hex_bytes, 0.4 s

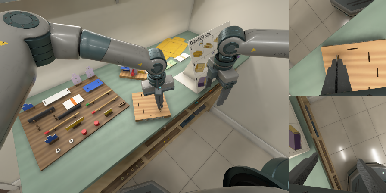R 320 451 405, 20 98 3, 16 0 -99, 100. L 73 515 388, 15 99 3, -97 15 -16, 2. Base. Camera 576, 0 76 65, 100 0 0

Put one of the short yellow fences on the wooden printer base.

7FF8037FE8008008003807FE80280B800800800FFF800800800
